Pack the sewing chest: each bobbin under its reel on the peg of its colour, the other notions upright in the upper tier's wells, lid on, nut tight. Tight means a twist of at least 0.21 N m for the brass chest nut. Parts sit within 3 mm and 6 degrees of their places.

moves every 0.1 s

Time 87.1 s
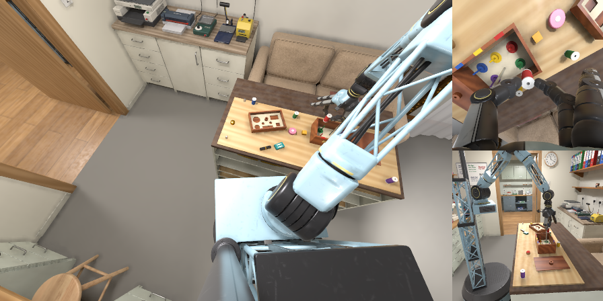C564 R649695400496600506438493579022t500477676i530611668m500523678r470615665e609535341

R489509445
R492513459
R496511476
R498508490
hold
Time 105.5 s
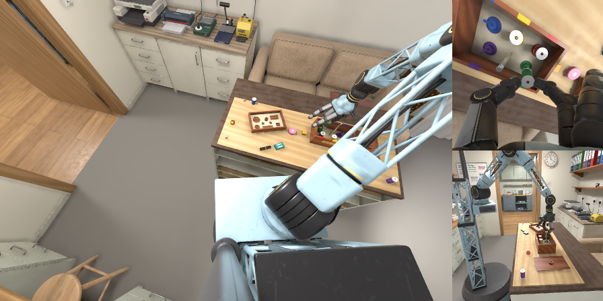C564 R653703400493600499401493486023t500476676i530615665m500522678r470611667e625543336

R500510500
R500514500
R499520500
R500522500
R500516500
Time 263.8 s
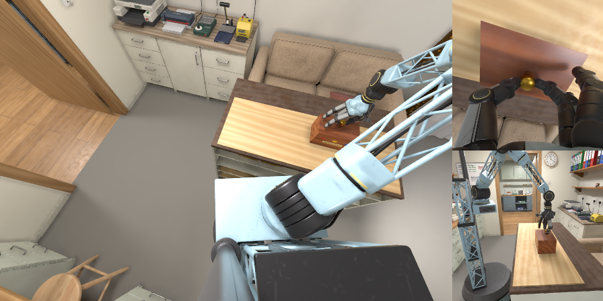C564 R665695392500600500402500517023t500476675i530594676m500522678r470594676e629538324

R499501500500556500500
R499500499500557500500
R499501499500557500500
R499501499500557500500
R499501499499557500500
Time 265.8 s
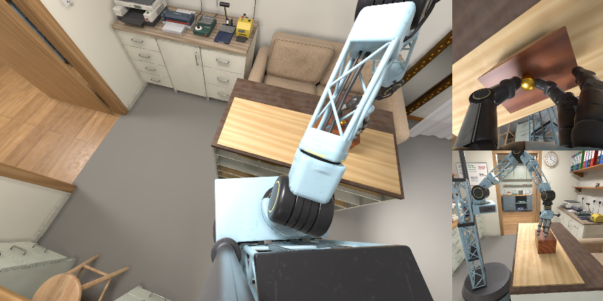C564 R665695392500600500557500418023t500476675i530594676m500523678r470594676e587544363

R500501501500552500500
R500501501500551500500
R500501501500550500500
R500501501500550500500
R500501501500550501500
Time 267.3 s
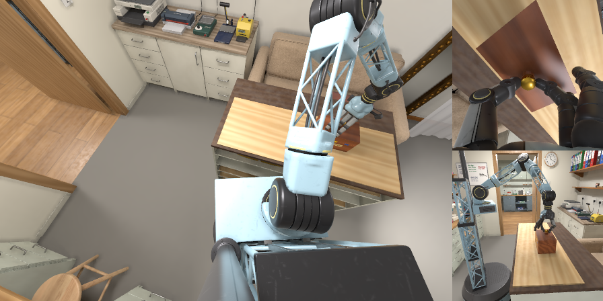C564 R665695392500600500421500438026t500476675i530594676m500524678r470594676e572557376

R500500500500497500500t500499500
R500500500500496500500t500498500m500501500
R500500500500491500500t500497500i500504498m500502500r500504498
R500500500500484500500t500495500i500511495m500505500r500511494
R500500499500470500500t500495500i500519490r500520489e509492493
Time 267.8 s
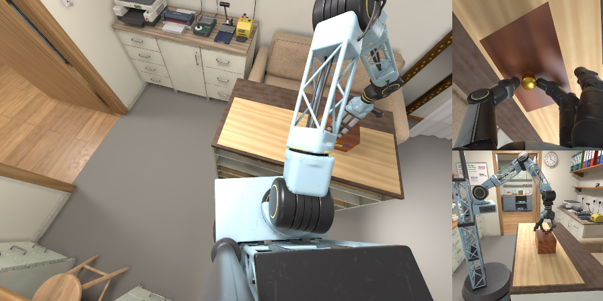C564 R665695392500600500433500426033t500472675i530601673m500528678r470601673e573555375

R500500499500458500500i500517490m500502499r500520488
R499500500500452500500i500515490r500517488
R499500500500451500500i500512491r500511491
R499500500500450500500i500509493r500508494
R500499500500450500500i500506495
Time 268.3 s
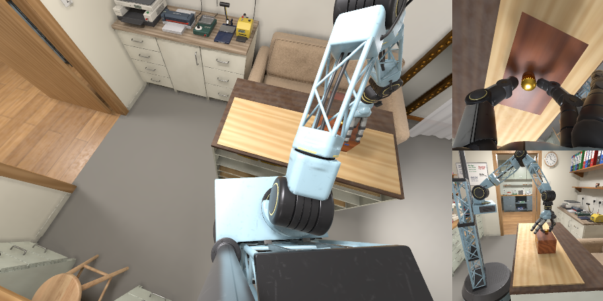C564 R665696392500600500512500401036t500469676i530622659m500529677r470624658e581548369

R499499500500449501500r500502498
R499499500500448501500i500502498
R500500500501447500500
R500500499501447500500r500505496
R499500499500447500500r500505496
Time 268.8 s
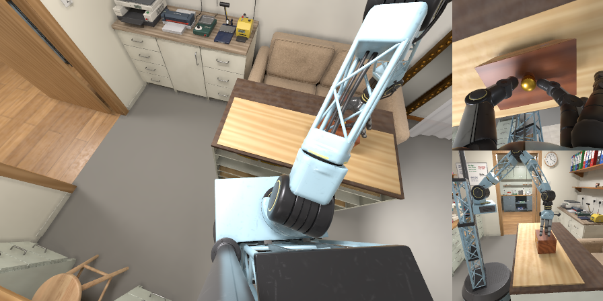C564 R665696392500600500586500450037t500469676i530624657m500529677r470621660e591542359

R499499499500447500500
R499500499500446500500
R500499499500445500500
R500500499500444500500
R500500499500444501500
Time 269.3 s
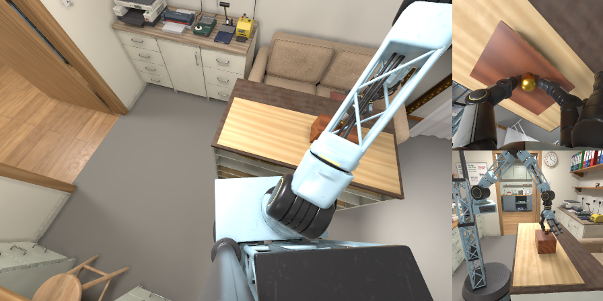C564 R664695392501600500594499534037t500469676i530624657m500529677r470625657e601537350

R501500499500444501500
R501499500500444500500
R500500500500444500500
R500500499500445500500
R501500499500445501500
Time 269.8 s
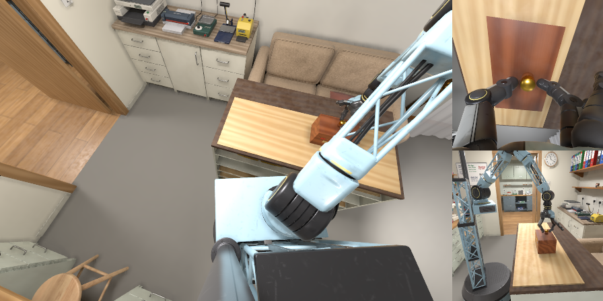C564 R665695391500600500514500599037t500469676i530624657m500529677r470625657e612536340

R501500500500444501500
R500500500500444500500
R500500500500444500500
R500500500500444500500
R501500500500444501500
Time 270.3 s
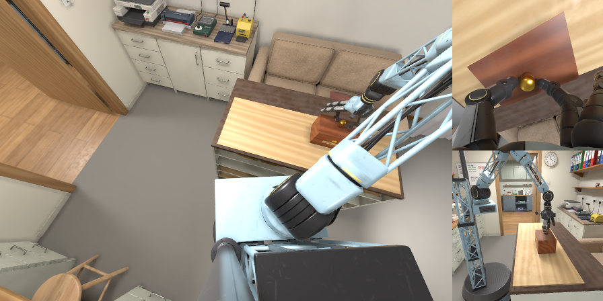C564 R665695391500600500431500573037t500469676i530624657m500529677r470625657e622537330

R501500500500445501500
R500500500500445500500
R499500501500444500500
R499501501500444500500
R500500501500446501500
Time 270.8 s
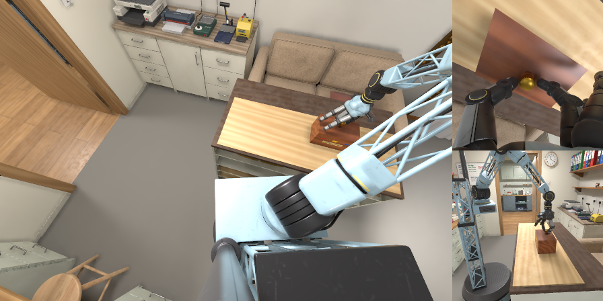C564 R665695392500600499401500483037t500469676i530624657m500529677r470625657e633540320

R500500500500447501500
R500500500500448501500
R499501500501449500500
R499500501501456500500
R499500500500466500500e518513483
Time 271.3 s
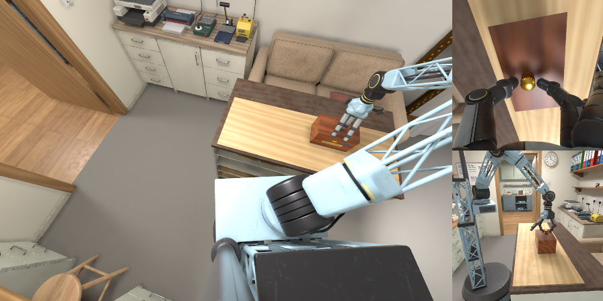C564 R665695392500600500457500410037t500469676i530624657m500529677r470625657e642546312

R500500501500480500500
hold
hold
hold
hold
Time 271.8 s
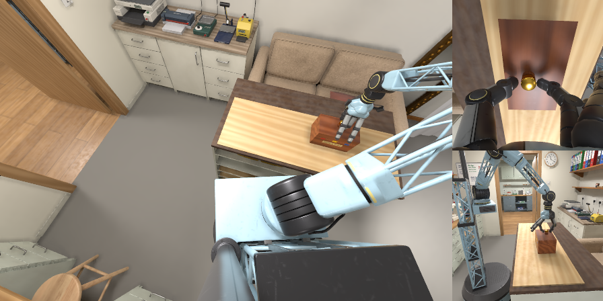C564 R665696392500600500468500405037t500469676i530624657m500529677r470625657e646548308

R500500499500501500500t500502500m500499500
R500499500500502500500t500504500m500496500
R500499500500503500500
Rt500504500
R500500500500502500500t500504500m500496500
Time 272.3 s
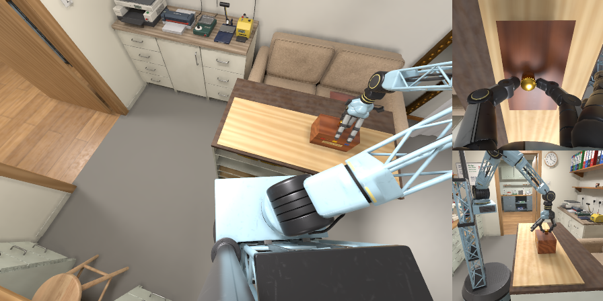C564 R665695392500600500465500406029t500473675i530624657m500526678r470625657e645548309

R499500500500503500500t500504500m500501500
R499500500500503500500t500504500
R500500500500503500500t500501500m500498500
R500500500500509500500t500503499i500497503m500493498r500498502
R500500499500518500500i500494505r500493506
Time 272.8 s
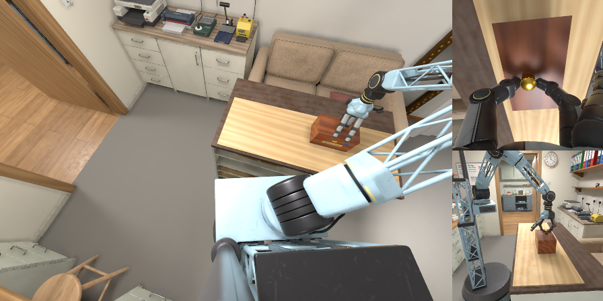C564 R665696392500600500458500409027t500475676i530624657m500525678r470625657e644547309

R500500500500532500500i500493506m500495499r500492506e491493508
R500500500500543500500t500503499i500492506m500495499r500492507
R501500499500550500500t500504499i500492506m500494499r500492506
R500499499500552500500t500505498i500492506m500494498r500492506
R500499499500554500500t500506498i500492505m500492498r500492505
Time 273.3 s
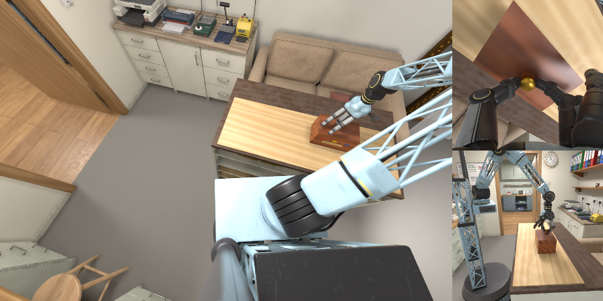C564 R665696391500600500405500470024t500476675i530612667m500523677r470611668e638543316

R500499499500554500500i500492505m500491497r500492505
R500499500500554500500t500507498i500492505m500490497r500493504
R499499499499554500500i500492505r500492504
R499499499499555500500i500492504r500493504
R499499499500555499500i500492504r500494503
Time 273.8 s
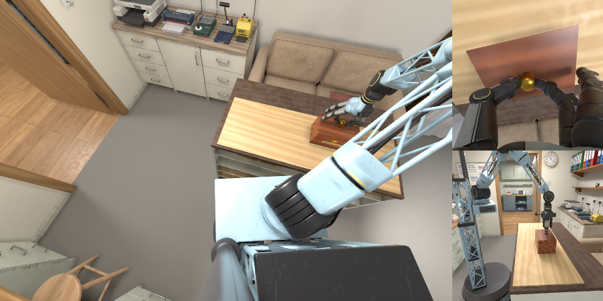C564 R665696391500600500421500561023t500476675i530600674m500523677r470600674e627538325

R499499499500556499500i500494503r500494503
R499499499500556500500
R499499500500556500500
R499499499500556500500
R498499500499557500500
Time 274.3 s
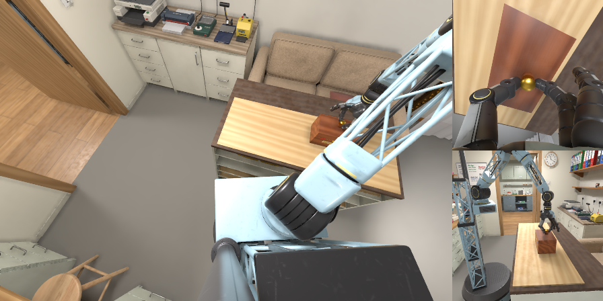C564 R665696391500600500507500600024t500476675i530595676m500523677r470596676e617536335

R498499500500558500500
R498499500500558500500
R498499500500558500500
R499499501500557500500
R499499501500556500500
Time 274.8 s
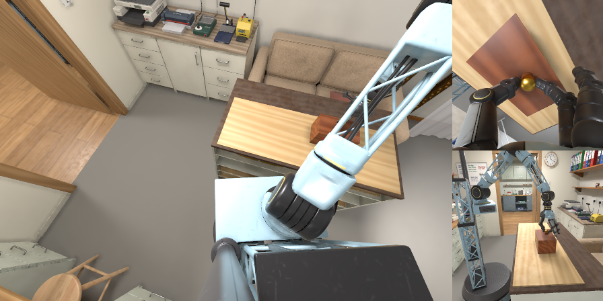C564 R665696391500600500589500546024t500476675i530595676m500523678r470595676e606537345

R499499501500556500500
R499500501500556500500
R499500501500556500500
R499500501500555500500
R499500501500555500500
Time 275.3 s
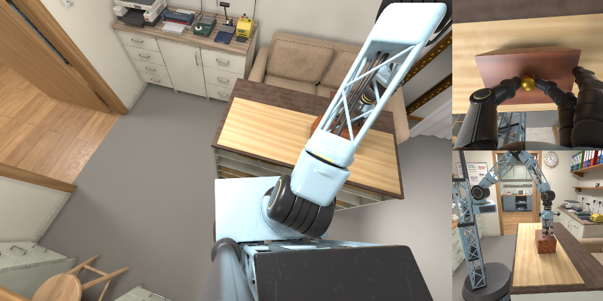C564 R665696391500600500588500452024t500476675i530595676m500523678r470595676e595540355

R500499501500554500500
R500500501500553500500
R500500501499552500500
R500500501499552500500
R500500501500551500500
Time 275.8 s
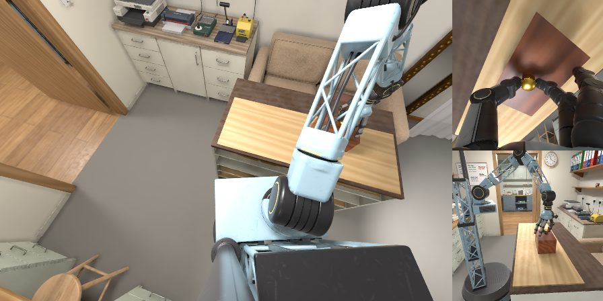C564 R665696392500600500514500401024t500477675i530595676m500524678r470595676e585546365

R500500500500551500500
R500500500500550500500
R500500500500550500500
R500500500500548500500
R500500500500540500500
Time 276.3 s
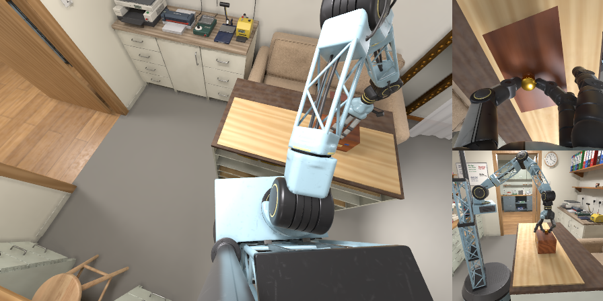C564 R665696392500600500433500425024t500477675i530595676m500524678r470595676e576553373

R500500500500529500500
R500499500500516500500
hold
Rt500504499i500499500m500490497r500499500
Rt500505498m500489496
Rt500506498m500488496
R500500500500499500500t500503499m500494498
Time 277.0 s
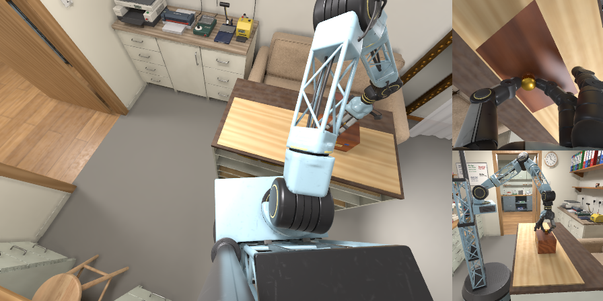C564 R665696392500600500420500440024t500477675i530594676m500524678r470594676e574555375

R499500500500498500500t500499500i500501500m500500501r500501500
R499500500500497500500m500501500
Rt500499500m500501500
R500500500500498500500t500499500m500501499
R500500500500497500500t500499500m500501500
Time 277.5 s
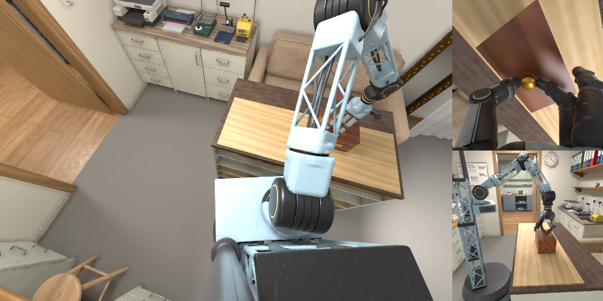C564 R665696392500600500422500437027t500475675i530595676m500526678r470595676e574555375

R500499500500494500500t500495500m500504500
R500499500500489500500t500496500
R500500500500478500500t500495500i500510495r500509495
R500500500500464500500i500517491m500501500r500517491
R500500499500454500500i500520487r500520487
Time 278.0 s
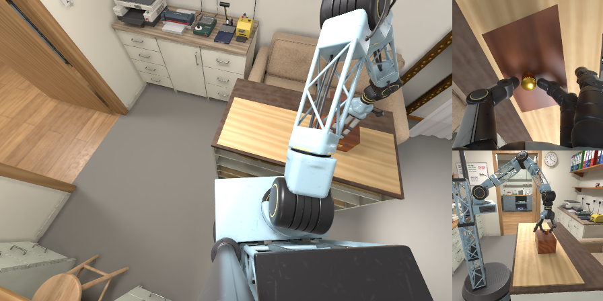C564 R665696392500600500445500416036t500470676i530603672m500529678r470603673e577552372

R499499500500450500500i500519487r500516489
R499500500500449500500t500499500i500513490r500511491
R499500500500449500500i500509493r500510492
R500500500500449500500
R500499499500448500500i500504497
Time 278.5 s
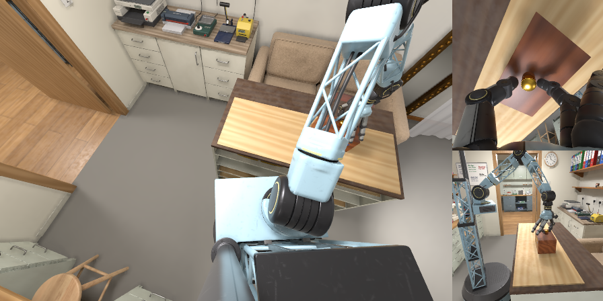C564 R665696392500600500531500405037t500469676i530622659m500529678r470623658e586545364

R499499500500447500500
R499499499500447500500r500501499
R499500499500447501500i500501499
R500500499500447501500
R500500499500446500500
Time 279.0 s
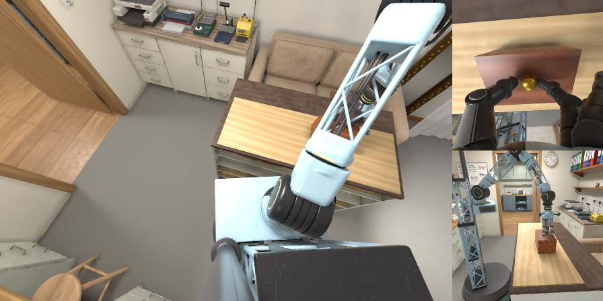C564 R664696392500600500592500460037t500469676i530625657m500529678r470624657e596540355

R500499500500445500500
R499499499500444500500
R500500499500444501500
R501500499500445501500
R501500499500445500500
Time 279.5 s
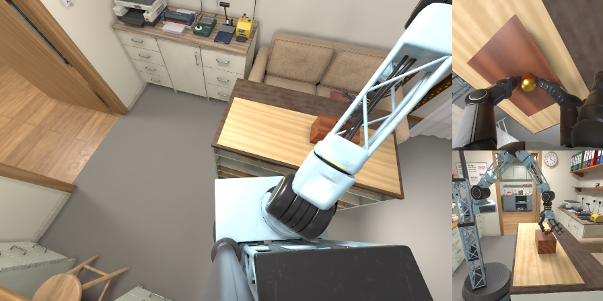C564 R664696391500600499579500561037t500469676i530625657m500529678r470624657e607537345

R500500500500444500500
R500500499500443501500
R501500499500442501500
R501500499500443501500
R500500500500444500500
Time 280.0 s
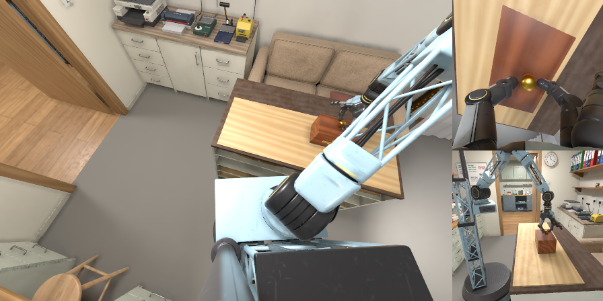C564 R665696391500600500490500600037t500469676i530625657m500529678r470624657e617536335

R500500501500444500500
R500500500500444500500
R501500500500444501500
R500500500500444501500
R500500501500445501500
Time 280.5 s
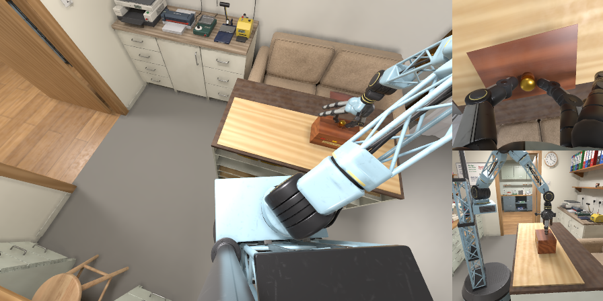C564 R665696391500600499411500546037t500469676i530625657m500529678r470624657e628539325

R500500501500446500500
R500500501501446500500
R500500500500446501500
R500500500500447501500
R500501501500448500500
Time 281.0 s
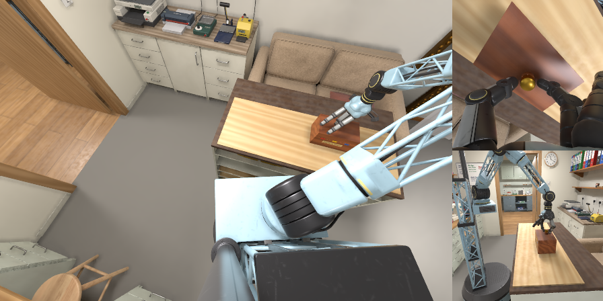C564 R665696392500600499411500454037t500469676i530625657m500529678r470624657e638543316

R499500501501448500500
R498500500500452500500
R500500500500463500500e516512484
R499501500500475500500e516513485
R500500500500488501500
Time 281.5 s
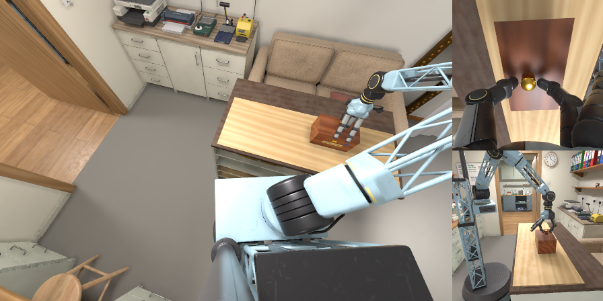C564 R665696392500600500464500407037t500469676i530625657m500529678r470624657e646549307

hold
hold
hold
Rt500501500m500499500
R500500500500502500500t500504500m500495500
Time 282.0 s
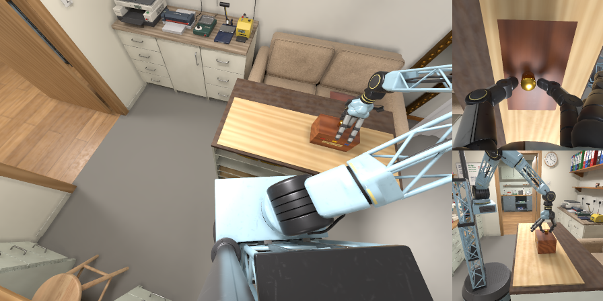C564 R665696392500600500467500406036t500469676i530625657m500529678r470624657e648550307

R499500500500503500500
R499500500500503499500t500504500m500495500
R500500500500502499500t500504500m500499500
R500500500500502500500t500504500
R500500500500503500500t500504500
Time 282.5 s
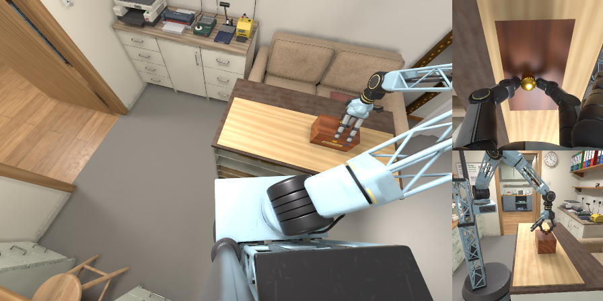C564 R665696392500600500463500407028t500475676i530625657m500526678r470624657e647550307

R500500500500504500500t500499500m500498499
R500500500500509500500t500502499i500498502m500493498r500498502
R500500500500517500500t500505498i500493506m500489497r500494505
R500500500500532500500i500493506m500491497r500493506
R500499500500544500500i500492506r500492506
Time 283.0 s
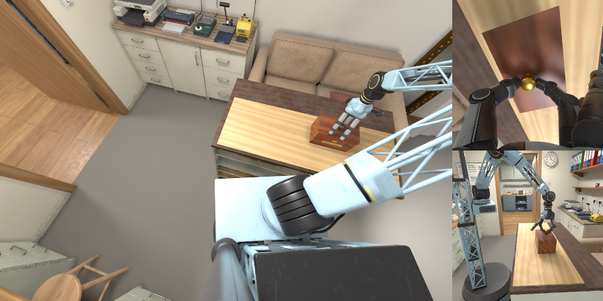C564 R665696392500600500434500425024t500475675i530619662m500523677r470619661e644548310

R500499500500551500500t500505499i500492506m500493498r500492506
R501499499500552500500i500492506r500492506
R501499499500552499500i500492505r500492505
R500499499500553499500i500492505m500493498r500492505
R499499499500554500500t500505499i500492505m500492498r500492505
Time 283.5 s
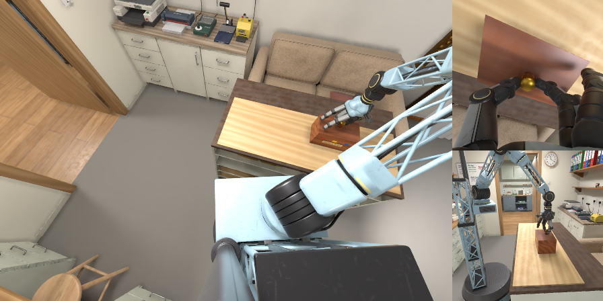C564 R665696391500600500400500507024t500476676i530607670m500523677r470607669e635541319

R500500499500554500500i500492505r500492505
R500500499500554500500t500506498i500492505r500492505
R499499500500554500500i500494503r500492504
R499500499500555500500
R499500499499556500500
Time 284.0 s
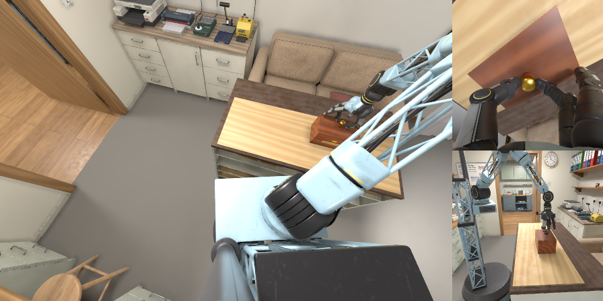C564 R665696391500600501449499586023t500476675i530598675m500523678r470596676e625538328

R499499500499557500500i500497501r500497501
R499499500500557500500
R499499500500557500500
R498500500500556500500
R498500500499556500500
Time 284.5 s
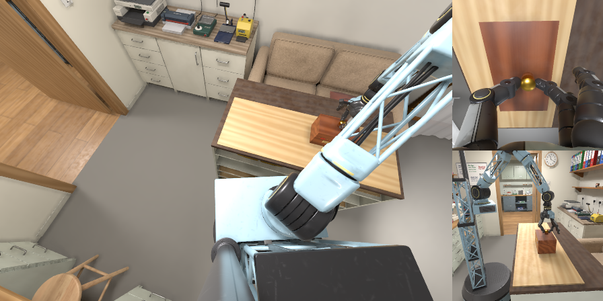C564 R665696391500600500545500589024t500476675i530595676m500523678r470594676e614536338

R498499500499556500500
R499500501500557500500
R499500501500557500500e480503518
R499500500500556500500
R499500501499556500500
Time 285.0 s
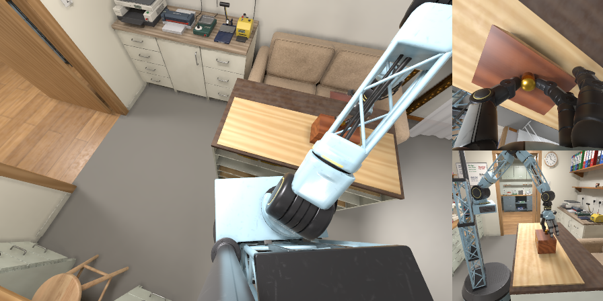C564 R665696391500600500599500511024t500476675i530595676m500523678r470594676e604537348

R499500501499556500500
R499500501500555500500
R500500501500554500500
R500500501500554500500
R500500501499554500500
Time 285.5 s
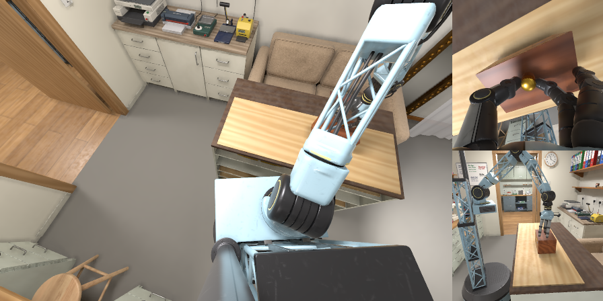C564 R665696392499600500565501424024t500477675i530595676m500524678r470594676e593541358

R500500500499553500500
R500500500500553500500
R500500500500552499500
R500500500500552500500
R500500500499550500500
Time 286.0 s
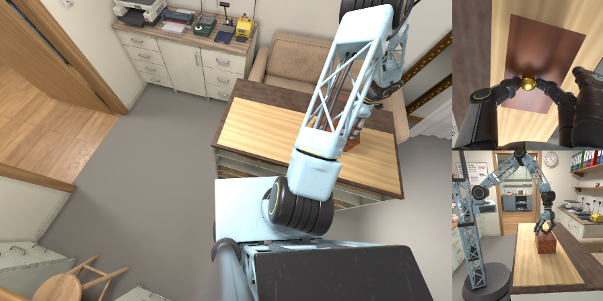C564 R665696392500600500479500402024t500477675i530595676m500524678r470594676e583547367

R500500500500541500500
R500500501500530500500
R500500500500516500500
hold
Rt500503499m500492498r500501500
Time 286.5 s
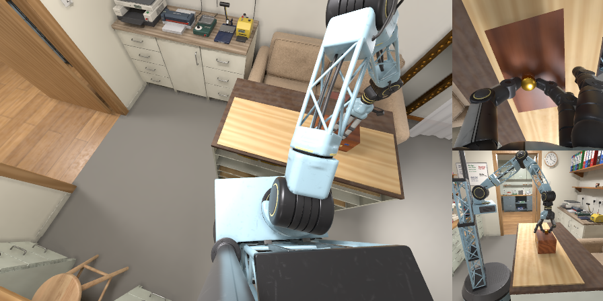C564 R665696392500600500446500416024t500477675i530595676m500524678r470594676e579551371

Rt500504499i500501500r500502499
Rm500491497r500501500
Rt500502500i500499500m500495499
R500499500500499500500t500501500i500499500m500499500r500499500
R500499500500498500500t500499500m500501500
R500500500500497500500r500499500
Rt500499500m500501500
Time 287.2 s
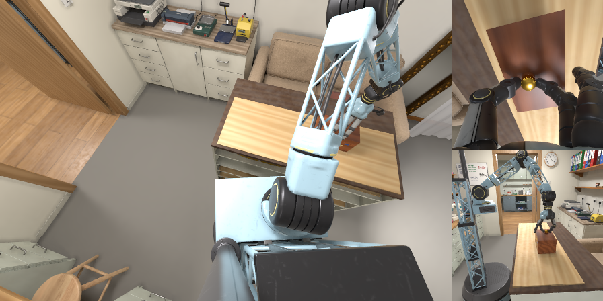C564 R665696392500600500448500415027t500475676i530595676m500526679r470594676e579551371

R500500500500498500500t500498500m500501500
R500500500500494500500t500495500m500505500
R500500500500488500500
R500500500500477500500i500509496m500503500r500509496
R499500500500463500500t500497500i500516491r500519490
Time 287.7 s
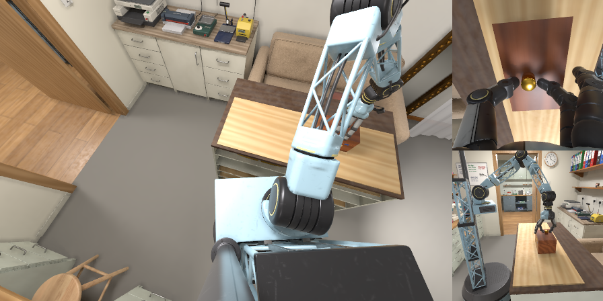C564 R665696392500600500464500407036t500471676i530597675m500530679r470596676e581549369

R499500500500452500500i500517490m500499500r500520489
R499499500500448500500i500516489r500518488
R499499499500448500500i500513490r500513490
R499500499500447500500i500510492r500509492
R500500499500446500500i500507495
